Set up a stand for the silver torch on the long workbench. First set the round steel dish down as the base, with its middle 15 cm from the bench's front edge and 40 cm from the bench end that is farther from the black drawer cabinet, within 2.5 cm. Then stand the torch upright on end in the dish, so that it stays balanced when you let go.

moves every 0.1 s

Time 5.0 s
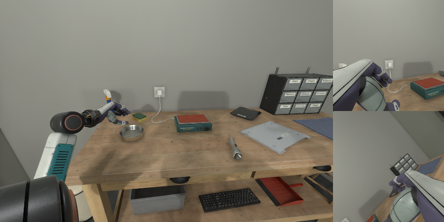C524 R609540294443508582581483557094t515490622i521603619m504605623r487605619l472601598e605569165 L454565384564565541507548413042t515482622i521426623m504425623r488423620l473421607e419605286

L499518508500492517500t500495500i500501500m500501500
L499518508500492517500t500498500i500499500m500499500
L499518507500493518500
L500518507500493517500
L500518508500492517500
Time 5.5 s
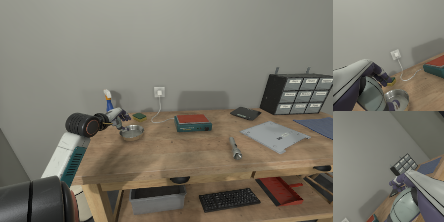C524 R609540294444508582581483557094t515490622i521603619m504605623r487605619l472601598e605569165 L453576389533581549504550414042t515481622i521424623m504424623r488424620l472422607e417604286

L500519508501492517500
L500524508501493515500
L500530509500494513500
L500528508500496509500
L500521505500498504500
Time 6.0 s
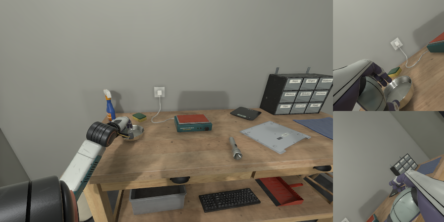C524 R609540294444508582581483557094t515490622i521603619m504605623r487605619l472601598e605569165 L452590394508585551501552414042t515481622i521424623m504424623r488424620l472422607e420606285

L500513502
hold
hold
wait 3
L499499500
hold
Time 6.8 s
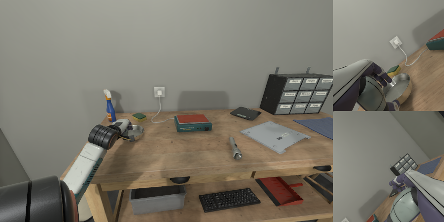C524 R609540294444508582581483557094t515490622i521603619m504605623r487605619l472601598e605569165 L452592394508585552501552414042t515481622i521424623m504424623r488424620l472422607e421607284

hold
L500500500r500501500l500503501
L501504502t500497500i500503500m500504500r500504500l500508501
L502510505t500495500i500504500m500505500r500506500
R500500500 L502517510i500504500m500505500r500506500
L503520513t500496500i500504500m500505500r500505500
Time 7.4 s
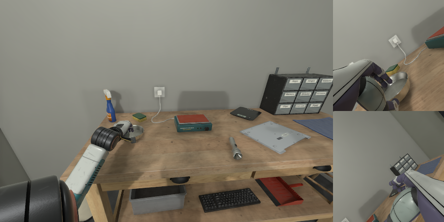C524 R609540294444508582581483557094t515490622i521603619m504605623r487605619l472601598e605569165 L453597397508585551501552414034t515477622i521428623m504428623r488429620l472430608e422608284

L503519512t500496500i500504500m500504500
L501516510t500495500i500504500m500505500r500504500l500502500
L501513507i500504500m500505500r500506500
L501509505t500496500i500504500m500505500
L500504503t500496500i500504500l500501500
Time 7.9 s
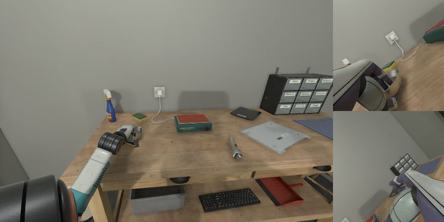C524 R609540294444508582581483557094t515490622i521603619m504605623r487605619l472601598e605569165 L454605402508585551501552414022t515471622i521434623m504436623r488437620l472432608e425609285

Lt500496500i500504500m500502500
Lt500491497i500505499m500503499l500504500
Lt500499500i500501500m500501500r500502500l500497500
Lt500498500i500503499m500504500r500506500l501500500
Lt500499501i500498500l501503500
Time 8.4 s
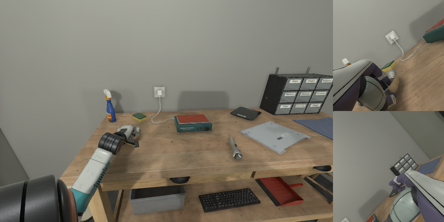C524 R609540294443508582581483557094t515490622i521603619m504605623r487605619l472601598e605569165 L454605402508585552501552414012t515466621i521438623m504439623r488440620l472432608e425609285

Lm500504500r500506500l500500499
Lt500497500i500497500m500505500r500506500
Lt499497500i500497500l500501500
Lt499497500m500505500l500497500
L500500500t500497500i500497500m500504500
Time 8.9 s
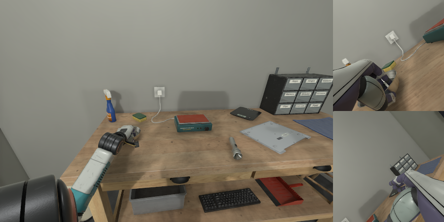C524 R609540294443508582581483557094t515490622i521603619m504605623r487605619l472601598e605569165 L454605402508585552501552414007t515462622i521435622m504446623r488448620l472433608e425609285

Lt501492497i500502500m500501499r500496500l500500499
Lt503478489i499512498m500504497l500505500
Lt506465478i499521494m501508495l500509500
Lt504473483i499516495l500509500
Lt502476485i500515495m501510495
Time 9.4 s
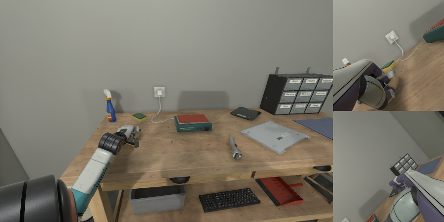C524 R609540294443508582581483557094t515490622i521603619m504605623r487605619l472601598e605569165 L454606402508585551502552414000t518454619i520439622m505448622r488444620l472439608e426609285

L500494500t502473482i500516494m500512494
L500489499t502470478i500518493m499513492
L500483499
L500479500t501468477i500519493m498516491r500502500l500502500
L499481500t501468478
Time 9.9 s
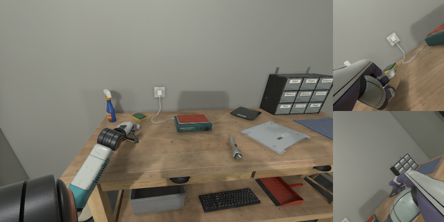C524 R609540294443508582581483557094t515490622i521603619m504605623r487605619l472601598e605569165 L454599402508586551502551414000t519454619i520440621m505448622r488444620l472442608e424608287

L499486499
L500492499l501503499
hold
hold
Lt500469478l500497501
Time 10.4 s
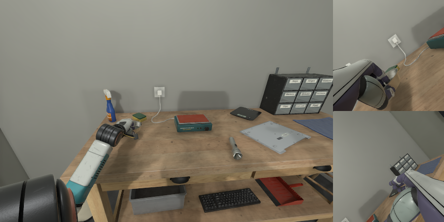C524 R609540294443508582581483557094t515490622i521603619m504605623r487605619l472601598e605569165 L454596402508586551501551414000t519454619i521440622m504448622r488446620l473446607e424607289

hold
L505497497
L512495494t500469479l500501500
L522493489501498500500
L530492485501496500500
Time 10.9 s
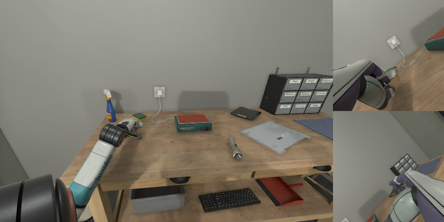C524 R609540294444508582581483557094t515490622i521603619m504605623r487605619l472601598e605569165 L459595399507585552503551414000t519454619i521440622m504448622r488446620l473443607e427609289

L538492481501495500500t499469479m501516490l500502500e527511503
L542493479500493500500e532512503
R500499499 L544496478500492501500e537512502
L545498479500493501500
L544502479500493500500
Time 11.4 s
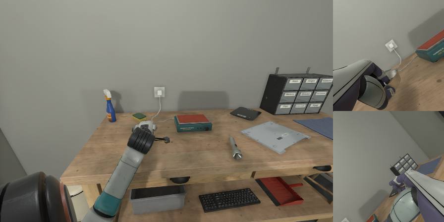C524 R610540294444508582581483557094t515490622i521603619m504605623r487605619l472601598e605569165 L482592388500585552513551415000t518454619i521440622m504448622r488446620l473445607e446615290

L541507479501493500500
L534516483501495500500t498470479m501517490l501501500
L525522488500497500500e513506485
R498499499 L514521492e497502492
L507517495e492501495
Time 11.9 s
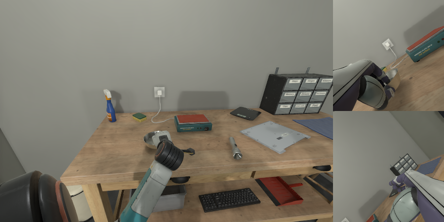C524 R610540294444508582581483557094t515490622i521603619m504605623r487605619l472601598e605569165 L498601380496585552521552417000t518454619i521440622m504448622r488446620l473445607e458619284

R500500501 L504512498e491500497
R500499500 L502508499t499477486i499514495m501513492e492499501
L500503500t498492496i500505499m500504498
R500500500 Lt500501500i500499500m500499500l500499500
R500500500 Lr500499500
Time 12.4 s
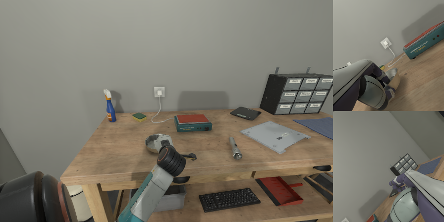C524 R610540295443508582580483557094t515490622i521603619m504605623r487605619l472601598e605569165 L499605380496585552521552417000t518456619i521440622m504447622r488446620l474445607e455619283

R499500499 L499500499i500499500m500499500r500498500l500498500
Lt499500500i500499500l500498500
Lt499502499i500497500m500497499r500496500l500496500
L500499500t498510501i501491501m500492500r500492500l500492500
Lt497513501i500490501m500490500
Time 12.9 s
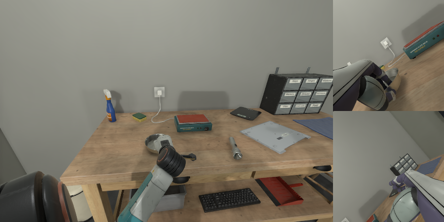C524 R609540294443508582581483557094t515490622i521603619m504605623r487605619l472601598e605569165 L499605380496585552521552417006t518460620i521435622m504443622r488441620l474440607e454619283

R500499500 Lt497511502m500492501r500493500l499493500
Lt498505501
Lt499501501i500499500
Li500501500
Li500502500
Li500503500
L500499499t500503500i500499500m500496500r500497500l500496500
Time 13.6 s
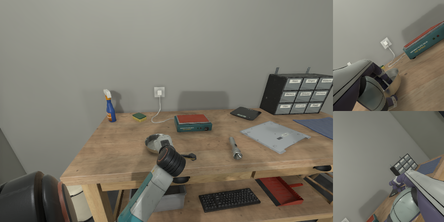C524 R610540294443508582581483557094t515490622i521603619m504605623r487605619l472601598e605569165 L499605380496585552521552417023t515470622i521430623m504435623r488434620l473433607e454619283

L500494496t500505500i500497500m500495500r500495500
L500487493i500498500
L502479488l500498500
L506473486500501501500i500502500m500499500
L518471490500506503500e511496517
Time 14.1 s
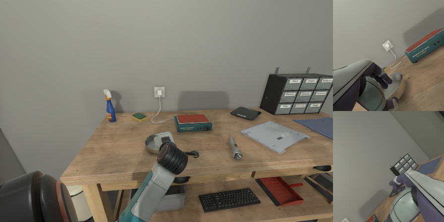C524 R610540294443508582581483557094t515490622i521603619m504605623r487605619l472601598e605569165 L501597375496585552520552417031t515475622i521428623m504430623r488429620l473429607e457619285

L530474497501511504500t500502500i500500501m500498500r500498500
L532481502501514506500t500506500i500496500m500494500r500495500l500494500
L529488504501516507500t500509500i500492500m500491500r500492500l500491499
L526492504502517507500t500511500i500490499m500490500r500490499l499489498
L524495504502518507500m500493500
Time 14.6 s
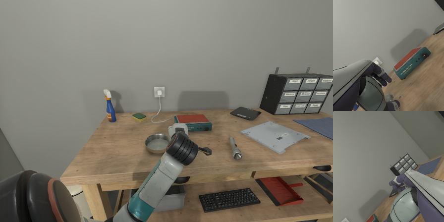C524 R610540294444508582581483557094t515490622i521603619m504605623r487605619l472601598e605569165 L517588375500584555491555417047t515483622i521422623m504421623r487421620l473420607e461615296

L523496504502518506500i500496500r500496500
L523496504502518506500
L524496504502517507500e490489520
L524497504502517507500
L523498504502517507500
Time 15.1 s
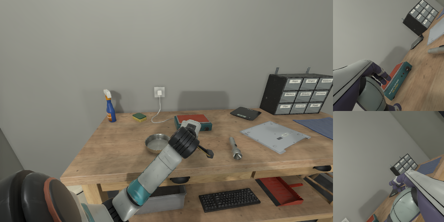C524 R610540294444508582581483557094t515490622i521603619m504605623r487605619l472601598e605569165 L530586378507582556457554427055t515487622i521417623m504418623r487417620l472416606e456610306

L524497504502518506500
L524497504501518506500
L523498504501517507500
L523498503502517507500
L524498503502518507500
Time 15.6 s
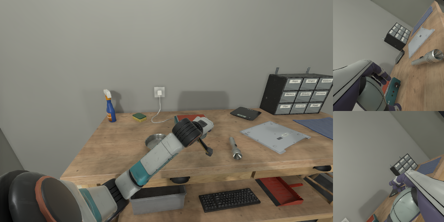C524 R610540294444508582581483557094t515490622i521603619m504605623r487605619l472601598e605569165 L544585380515582555429548448055t515487622i521417623m504418623r487417620l472416606e455602317

L523497504502518506500
L523498504502517506500
L523498504501517507500
L524497504501517507500
L524497504502517507500
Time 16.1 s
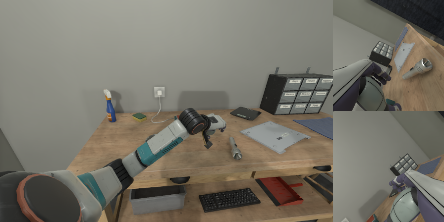C524 R610540294444508582581483557094t515490622i521603619m504605623r487605619l472601598e605569165 L557584382521583552410538476055t515487622i521417623m504418623r487417620l472416606e457591328

L524498504502518507500
L523498504502518506500
L524499504502517506500
L527500504501517507500
L531502505501517507500
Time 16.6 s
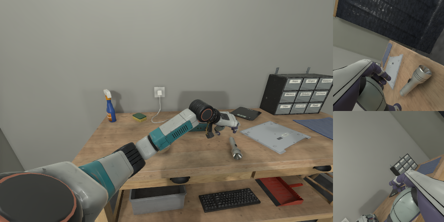C524 R610540294444508582581483557094t515490622i521603619m504605623r487605619l472601598e605569165 L572584384526584547404525509055t515487622i521418623m504418623r487417620l472416606e468580336

L534507505502513505500
L534512505502509503500
L522515503501505502500
L508515501
L500509500
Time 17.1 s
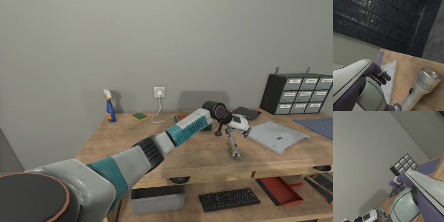C524 R610540294444508582581483557094t515490622i521603619m504605623r487605619l472601598e605569165 L585590386528585544405519524055t515487622i521418623m504418623r487417620l472416606e482577336

hold
hold
L500505501t500499500m500502500r500502500l500502500
L500513502500501500500t500495500i500504500m500505500r500505500l500505501
L500522503m500505500l500503501
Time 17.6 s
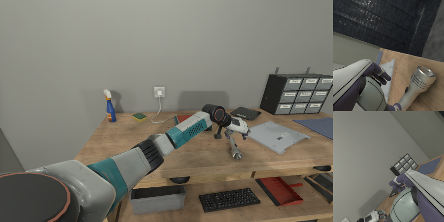C524 R610540294443508582581483557094t515490622i521603619m504605623r487605619l472601598e605569165 L585594387528585544405519525052t515486622i521418623m504420623r487419620l472418606e482578336

L501527503500501500500m500505500r500505500l501500500
L501525502i500503500l500501500
L501518502t500499500i500504500m500503500r500504500l500504501
L500513501t500498500i500504500m500503500r500504500l500503501
L500510500t500497500i500504500
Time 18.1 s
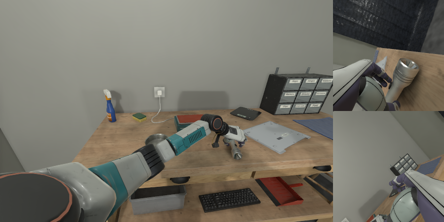C524 R610540294444508582581483557094t515490622i521603619m504605623r487605619l472601598e605569165 L586606388529585544405519525042t515482622i521424623m504426623r488426620l472422607e482581333

L500505500t500496500i500503500l500503500
Li500504500m500502500
Lt500490498i500507499m500503499
Lt500499500i500503500m500502500r500503500l500505501
Lt500498500i500504500m500504500r500506500l500508501
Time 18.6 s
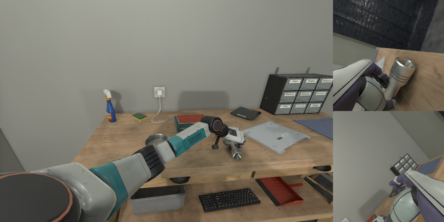C524 R610540294443508582581483557094t515490622i521603619m504605623r487605619l472601598e605569165 L586607388529585544405519525029t515474621i521432623m504429623r488428620l472426607e482582333

Lt500498501i500503500m500504500r500506500l500508500
Li500505500m500505500r500506500l500502500
Lt500496500i500505500m500505500r500506500
Lt500498500i500499500m500505500r500506500l500502500
Lt499500500i500499500m500503500r500506500
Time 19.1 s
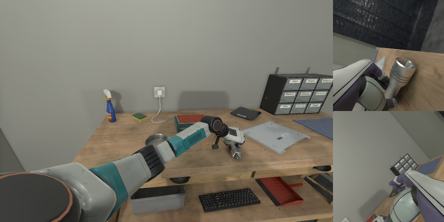C524 R610540294443508582581483557094t515490622i521603619m504605623r487605619l472601598e605569165 L586607388529585544405519525024t515474622i521434623m504435623r488438620l472432608e482582333

Lt501488497i500508499m500502499r500503500l500506500
L500500500t502476492i500515497m500505498l500505500
Lt504469486i499518495m501508496
Lt503470487
L500495500t504470487i499519495m501510496r500502500l500502500
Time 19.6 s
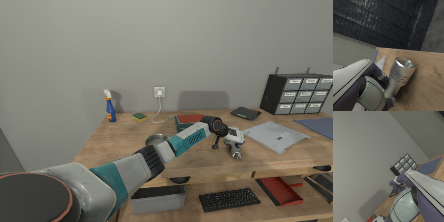C524 R610540294443508582581483557094t515490622i521603619m504605623r487605619l472601598e605569165 L586607388529585544405519525021t515471622i521435623m504435623r488441620l472439608e482582333

L500489500m500511496
L500482500r500506498
L499479499r500504498
L499481499r500502499
L499486500
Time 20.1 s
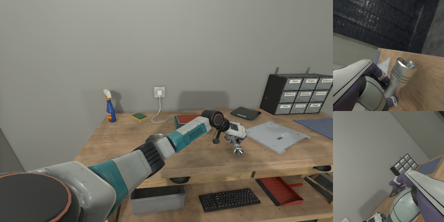C524 R610540294443508582581483557094t515490622i521603619m504605623r487605619l472601598e605569165 L586599388529585544405519525020t516472622i522437623m504436623r487443619l472440608e482579335

L500493500
hold
hold
hold
L495493500499500499500
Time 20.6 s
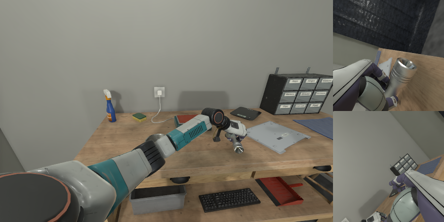C524 R610540294443508582581483557094t515490622i521603619m504605623r487605619l472601598e605569165 L586598388529585544405519525021t516472622i522437623m504436623r487443619l472440608e483579335

L489486500498499499500
L481477500496497498500
L476471500493494496500
L474470502490492494500
L474474502488490494500
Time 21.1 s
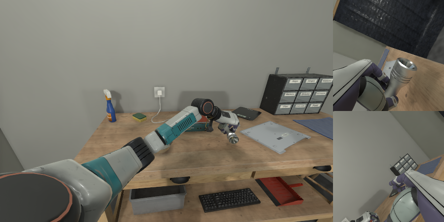C524 R610540294443508582580483557094t515490622i521603619m504605623r487605619l472601598e605569165 L574585389531588536405528513021t516472622i522437623m504436622r487443619l472440608e474577337

L476479502487489493500
L477483502487489493500
L476486501487489493500
L475487501487489493500
L474489501487489493500
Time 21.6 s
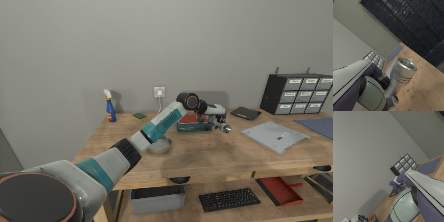C524 R610540294443508582580483557094t515490622i521603619m504605623r487605619l472601598e605569165 L561576389537590521410541484021t516472622i522437623m504436622r487443619l472440608e462579337

L474491502487489493500
L473494502486490493500
L473495502486490493500
L472497502487489493500
L472498501487489493500e480510489
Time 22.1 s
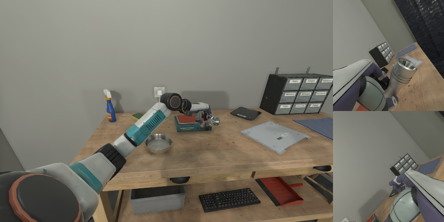C524 R610540294443508582580483557094t515490622i521603619m504605623r487605619l472601598e605569165 L547574390547588506422544455021t516472622i522437623m504436622r487443619l472440608e450582334

L472499501487489493500t503469486m501508497r501502499e481510489
L473500501487489493500
L472500502487489493500
L472500502487489493500
L472500501487489493500
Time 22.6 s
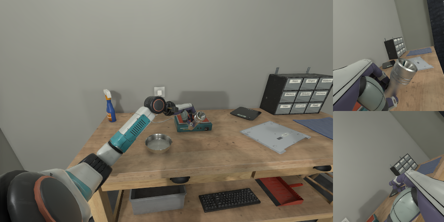C524 R610540294443508582580483557094t515490622i521603619m504605623r487605619l472601598e605569165 L532574390559581496441539430021t515472622i522437623m505436623r488443619l472440608e439587327

L473500500487489493500
L472500500487489493500
L472500501487490493500
L472500501487490493500
L473500501487489493500
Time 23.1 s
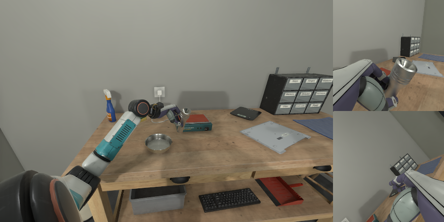C524 R610540294443508582580483557094t515490622i521603619m504605623r487605619l472601598e605569165 L517574391571570491462526411021t515472622i522437623m505436623r488443619l472440608e432592319

L473500500487489494500
L472501500487489494500t505468486r500501500
L469501501487489493500
L466501501488490493500
L461506500489491494500
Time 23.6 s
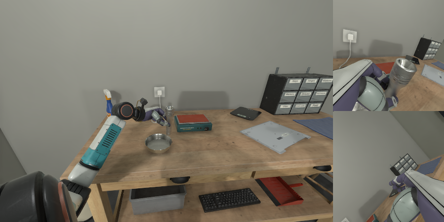C524 R610540294443508582580483557094t515490622i521603619m504605623r487605619l472601598e605569165 L500574391581558491484507402021t515472622i522437623m505436623r488443619l472440608e428596312

L458512500491493495500
L468520501495496497500
L483526500
L494522500
L499514500
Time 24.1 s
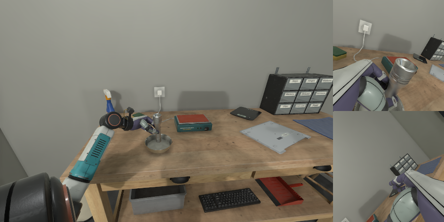C524 R610540294443508582580483557094t515490622i521603619m504605623r487605619l472601598e605569165 L488585392584554491489501401021t515472622i522437623m505436623r488443619l472440608e425601303

L500507500
hold
hold
hold
L500500499499500501500
L500502499498500501500
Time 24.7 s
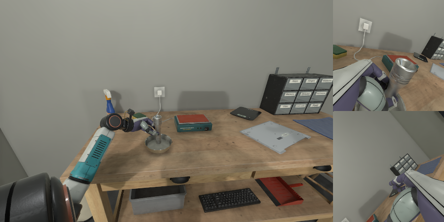C524 R610540294443508582581483557094t515490622i521603619m504605623r487605619l472601598e605569165 L488587391583555491489500401021t515472622i522437623m505436623r488443619l472440608e425601302

L500504500498500501500
L499505500498500502500
L499504500498500502500
L500504500
L500504500t506468485m500509497r500502499
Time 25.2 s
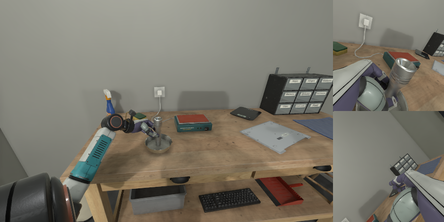C524 R610540294443508582581483557094t515490622i521603619m504605623r487605619l472601598e605569165 L488590391582556489489496401021t515472622i522437623m505436623r488443619l472440608e425601302

L500504500
L500503500
L500504499
L500505499
L500499500500500500500
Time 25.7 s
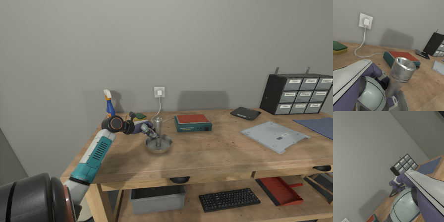C524 R610540294443508582581483557094t515490622i521603619m504605623r487605619l472601598e605569165 L488591392582556490489497401020t517472622i522437623m505437623r488444619l472440608e425602302

L500499500
hold
hold
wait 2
Lt503471487i498516495m500507497r500501500
Lt501486496i499507499m500503499
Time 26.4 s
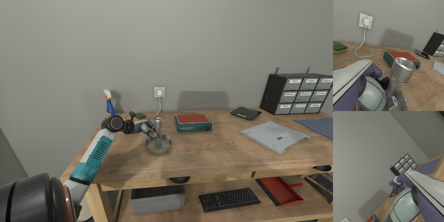C524 R610540294443508582581483557094t515490622i521603619m504605623r487605619l472601598e605569165 L488591391582556489489497401020t517472622i521437623m504437623r488444619l472440608e425602302

Lt501500500i501500500m500499500r500499500
Lt501500500i501499500l500499500
Lt500500499m500499500r500498500
Lt500500499i500499500m500499500r500498500l500498500
Lt500501499i500498500m500498500r500497500l500497500
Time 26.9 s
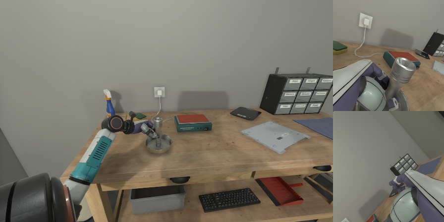C524 R610540294443508582581483557094t515490622i521603619m504605623r487605619l472601598e605569165 L488591391582556489489497401025t517475622i522435623m504435623r488443619l472439608e425602302

Lt500504500i500494500m500495500r500493500l500493500
Lt499506500i499492500m500492500r500487501l500488500
Lt499506500i499491500m500489500r500488501l500487499
Lt499507500i499490500m500489500r500488501l500487499
Lr500489500l500490498
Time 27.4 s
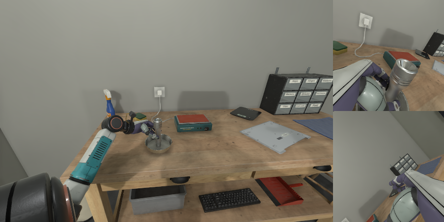C524 R610540294443508582581483557094t515490622i521603619m504605623r487605619l472601598e605569165 L488591391582556489489497401044t516482622i521424623m504423623r488428620l472424607e425602302

Lm500497500l500494499
hold
Lt500502500i500498500m500499500r500497500l500498500
L496498500t500505500i500495500m500495500r500494500l500495499
L490496501t500508500i500492500m500492500r500491500l500493498
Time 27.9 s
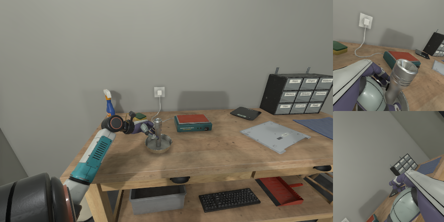C524 R610540294443508582581483557094t515490622i521603619m504605623r487605619l472601598e605569165 L488591392582556489489497401054t515487622i521418623m504418623r488418620l472416606e425601302

L483492502t500510500i500490499m500490500r500489500l500492497
L477488503t500508500m500492500l500494498
L470483503
L465477504
L466475504i500499500
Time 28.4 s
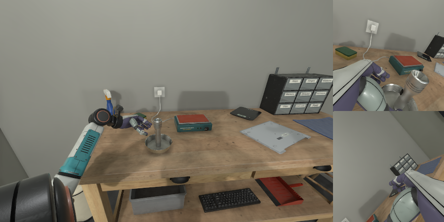C524 R610540294443508582580483557094t515490622i521603619m504605623r487605619l472601598e605569165 L474583393582556489489497401074t515497622i521408622m504408623r488407620l472408603e419597303

L470476504
L477481503
L485487501
L492493500
hold
